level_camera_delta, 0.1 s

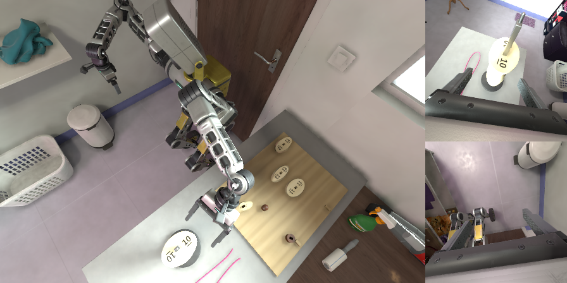R -460 865 757, 0 100 0, -66 0 75, 110. L 20 685 46, -48 70 -53, -74 0 67, 99. Base. Camera 1827, 7 89 45, 100 -8 0

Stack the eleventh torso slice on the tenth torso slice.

R499500500 L545519520501472500500 B500500500
